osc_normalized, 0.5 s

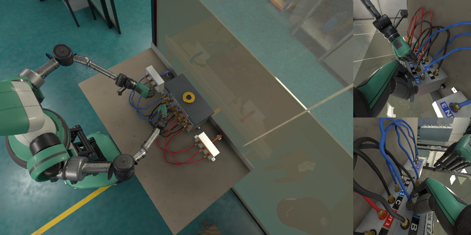R 685 -181 128, 82 0 -58, 0 100 0, 0, tips 18 36 125, 19 56 126, 6 45 63, -10 43 56, -22 42 51. L 644 -34 189, 81 1 -59, -1 100 0, 6, tips 15 -31 124, 15 -62 126, 7 -43 74, -10 -40 66, -21 -39 59. Base. Camera 320 -576 1354, 28 24 -93, 81 -58 9

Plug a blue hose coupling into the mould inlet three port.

[0.126, -0.072, 0.009, 0.000, 0.000, 0.000, 1.00, 0.000, 0.000, 0.000, 0.000, 0.000, 0.000, 0.000, 0.000, 0.000, 0.000, 0.000, 0.000, 0.000, 0.000, 0.000, -0.002, 0.000, 0.001, 0.000, 0.000, 0.000, 0.86, 0.000, 0.000, 0.000, 0.000, 0.000, 0.000, 0.000, 0.000, 0.000, 0.000, 0.000, 0.000, 0.000, 0.000, 0.000, -0.002, 0.000, 0.000]
